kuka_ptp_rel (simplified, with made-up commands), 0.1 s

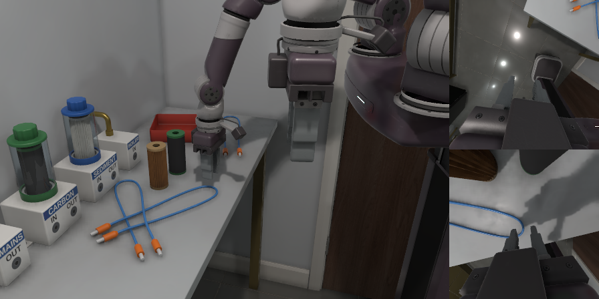R joints -17 61 21 77 0 22 37, 473 -64 849, -1 0 -100, -36 -93 0, 28. L joints 39 13 3 119 0 45 -39, 316 399 1152, 0 0 -100, 0 -100 0, 40. Torso joints 823. Base. Camera 390 890 1382, 4 -90 -44, -100 -5 0

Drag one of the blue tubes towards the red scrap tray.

R: PTP_REL {A1 -0.09, A2 1.51, A3 0.00, A4 -1.14, A5 0.01, A6 -0.38, A7 0.08}
